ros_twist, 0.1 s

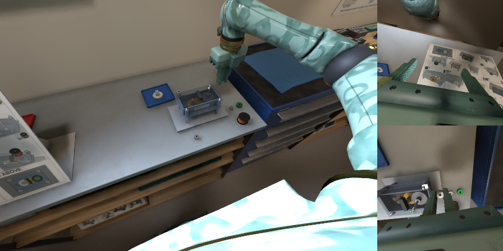R 541 -305 938, 1 0 -100, 10 -100 0, 17. L 402 337 1106, 0 -1 -100, 1 100 -1, 110. Base. Head -21 55. Camera 169 -26 1277, 53 -20 -82, -36 -93 0

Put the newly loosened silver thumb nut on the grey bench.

right_twist: {linear: {x: -0.021, y: -0.069, z: -0.127}, angular: {x: 0.02, y: 0.08, z: -2.22}}
right_gripper: {position: 0.009}
left_twist: {linear: {x: 0.000, y: 0.000, z: 0.000}, angular: {x: 0.00, y: 0.00, z: 0.00}}
left_gripper: {position: 0.110}
cmd_vel: {linear: {x: 0.000, y: 0.000}, angular: {z: 0.00}}
head: {pan: 0.00, tilt: 0.00}
